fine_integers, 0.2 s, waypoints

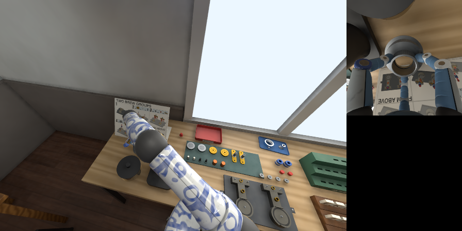R 408 487 122, 0 -1 -100, 66 75 0, 53, tips 0 -35 146, 30 18 146, -29 17 146. Base. Camera 19 171 845, 68 16 -71, 23 -97 0
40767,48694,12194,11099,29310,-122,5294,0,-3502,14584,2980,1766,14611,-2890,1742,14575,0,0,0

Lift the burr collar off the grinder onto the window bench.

40928,48968,7658,14340,27852,51,3840,0,-1431,13810,299,136,13406,-375,276,13468,5,3,0
